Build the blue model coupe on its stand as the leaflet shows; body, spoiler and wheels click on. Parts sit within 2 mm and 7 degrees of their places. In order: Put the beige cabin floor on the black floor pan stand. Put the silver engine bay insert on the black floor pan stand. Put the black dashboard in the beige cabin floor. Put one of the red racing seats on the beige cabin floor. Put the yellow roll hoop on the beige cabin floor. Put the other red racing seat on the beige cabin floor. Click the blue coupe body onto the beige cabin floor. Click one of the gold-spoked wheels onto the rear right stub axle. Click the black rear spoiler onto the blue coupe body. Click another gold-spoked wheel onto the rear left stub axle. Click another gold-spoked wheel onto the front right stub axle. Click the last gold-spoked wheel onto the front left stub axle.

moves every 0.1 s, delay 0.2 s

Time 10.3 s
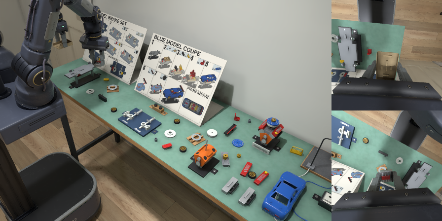C538 R421658539500600500401500516033e413552476 L362662597500600500426500567056e308550576

R469499514500481500500
R469499513500481501500
R469499514500481501500
R469500514500481500500
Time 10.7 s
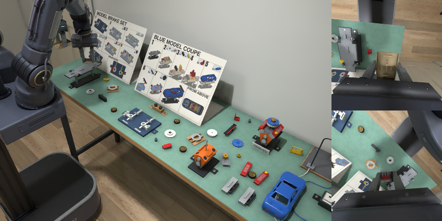C538 R408658545501600500401501487033e415553482 L362662597500600500426500567056e307550576

R468500514500480500500
R469500514500481500500
R471501513500481500500
R472504512501481500500
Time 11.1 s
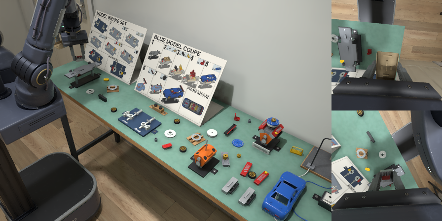C538 R395658551500600499408500460033e415554490 L361662597500600500426500567056e307550576

R477510510501481501500
R481518508500482500500
R488531505500485500500
R493541502500490500500
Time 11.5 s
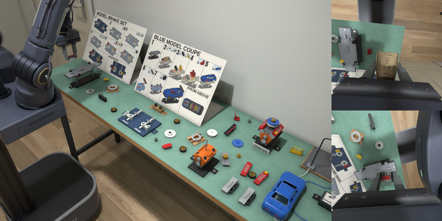C538 R385661557500600500423500436033e415556499 L361662597500600500426500567056e307550576

R497538499501495500500
R499526499501498500500
R500513499
hold
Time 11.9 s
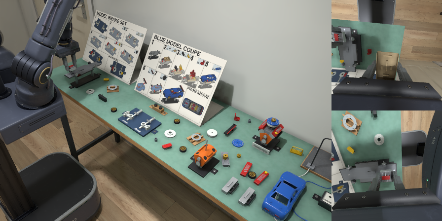C538 R382676558500600500432500427033e415562512 L362662597500600500426500567056e307550576

hold
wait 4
R499500499
R499502498
R500504498
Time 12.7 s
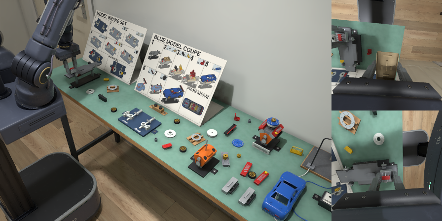C538 R382678558500600500432500427033e416564514 L361662597500600500426500567056e307550576

R500504498
R499504499
R499504499
R500504499
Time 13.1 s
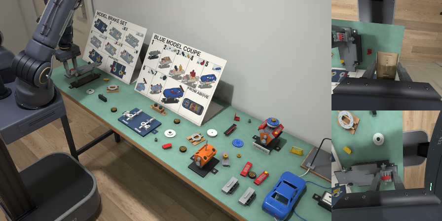C538 R382680557500600500432500427033e415564515 L361662597500600500426500567056e307550576

hold
hold
R500500499500500500510
R500500499500500500506
hold
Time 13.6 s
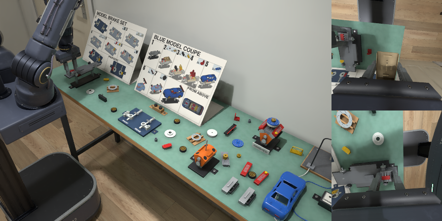C538 R382681557500600500432500427033e415565517 L361662597500600500426500567056e307550576

hold
hold
R499490499
R499476499500501500525
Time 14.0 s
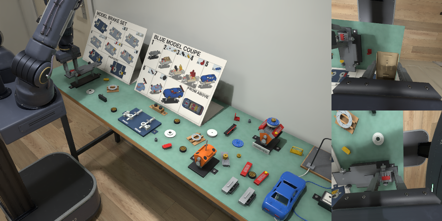C538 R382681557500600500432500427039e415565517 L361662597500600500426500567056e307550576

R502468497500505500500
R507471493500512500500
R513480490500517500500
R518490486500519500500
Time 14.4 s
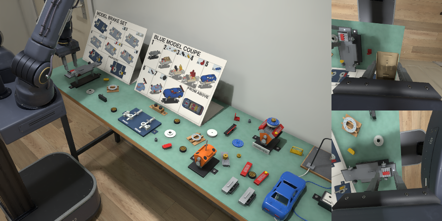C538 R383672557500600500428500430039e415561510 L361662597500600500426500567056e307550576

R521497483500520500500
R522499483500520500500
R523499483500520500500 L504496495
R522499483500519500500 L511491488
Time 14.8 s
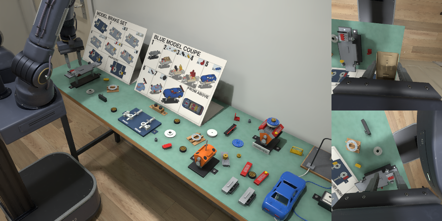C538 R391668551500600500412500453051e415557500 L361662597500600500426500567056e307550576

R522500482499519500500 L521489479
R522500482500520500500 L530492472
R523500482500520500500 L535496468
R523500482500520500500 L536498466
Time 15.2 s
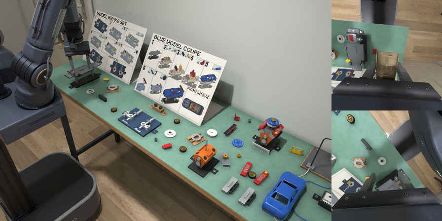C538 R400668544500600500402500480064e415555491 L368658591500600500426500567056e309550574

R522499483500520500500 L536500466
R522499483500519499500 L536502466
R522500483500519499500 L531510470
R520501484500519500500 L524521478
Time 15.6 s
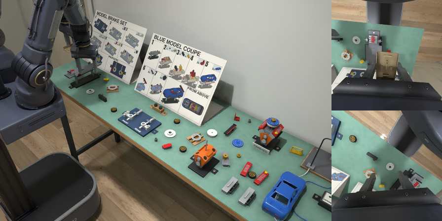C538 R410668537500600500400500510064e415553483 L383658577499600500426500567056e320551572

R519503485500520500500 L514532486
R517506486500520500500 L506537494
R514512489500519500500 L500534499
R510517491499519500500 L498526501
